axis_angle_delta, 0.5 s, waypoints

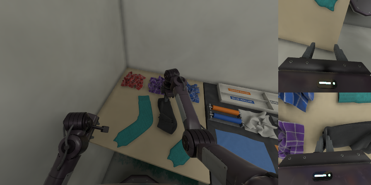R 621 -181 838, -4 -1 -100, -99 -12 4, 7. L 379 230 891, 27 6 -96, -93 27 -24, 58. Base. Head 0 49. Camera 133 0 1466, 66 0 -75, 0 -100 0

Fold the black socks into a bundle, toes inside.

right position: -2.2 0.4 3.5; rotation: 0.00 -1.00 0.00 4.8; gripper: 0.2
left position: 0.0 0.0 0.0
base: 0.0 0.0 0.0
